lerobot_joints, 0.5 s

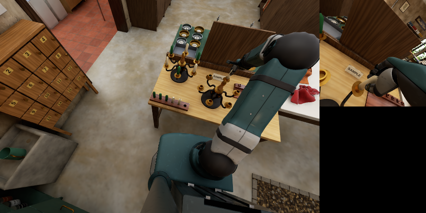R joints 20 42 96 6 1, 657 -204 218, -2 2 -100, 93 -36 -2, 11, tips 15 34 124, 24 61 125, 6 60 125. Torso joints 735. Base. Camera 1 184 886, 43 8 -90, 17 -98 0
{"j1.pos": 20.2, "j2.pos": 42.1, "j3.pos": 95.6, "j4.pos": 6.5, "j5.pos": 0.9, "grip.pos": 12, "thumb_x.pos": 15.2, "thumb_y.pos": 33.8, "thumb_z.pos": 124.0, "index_x.pos": 23.8, "index_y.pos": 60.7, "index_z.pos": 125.1, "middle_x.pos": 5.8, "middle_y.pos": 59.6, "middle_z.pos": 124.8, "t1.pos": 735.5, "forward.pos": 0.0, "left.pos": 0.0, "turn_left.pos": 0.0}

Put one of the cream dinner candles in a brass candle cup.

{"j1.pos": 20.3, "j2.pos": 44.0, "j3.pos": 95.6, "j4.pos": 4.4, "j5.pos": 0.9, "grip.pos": 0, "thumb_x.pos": 17.3, "thumb_y.pos": 51.4, "thumb_z.pos": 117.5, "index_x.pos": 21.9, "index_y.pos": 50.8, "index_z.pos": 121.6, "middle_x.pos": 5.7, "middle_y.pos": 52.5, "middle_z.pos": 121.8, "t1.pos": 735.4, "forward.pos": 0.0, "left.pos": 0.0, "turn_left.pos": 0.0}
